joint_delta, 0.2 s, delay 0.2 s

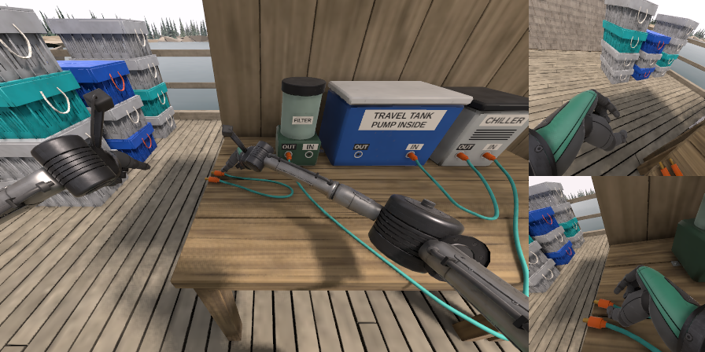R joints 77 9 -72 67 36 -43 95, 680 136 53, 16 71 -69, 98 -22 -1, 15, tips 15 26 124, 15 67 125, 6 44 75, -10 40 66, -21 39 59. L joints 45 68 -31 135 24 -100 137, 520 317 167, 73 -14 -67, -18 -98 1, 16, tips 15 -25 124, 16 -69 125, 6 -43 74, -10 -41 66, -21 -39 59. Torso joints 212. Base. Head 0 30. Camera 162 0 422, 78 0 -63, 0 -100 0

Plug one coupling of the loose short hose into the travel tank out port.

R482438493403477549495500t500500500i500500500m500500500l500500499 L501499500500500499500501t500500500i500500500m500500500r500500500l500500500 B500500500
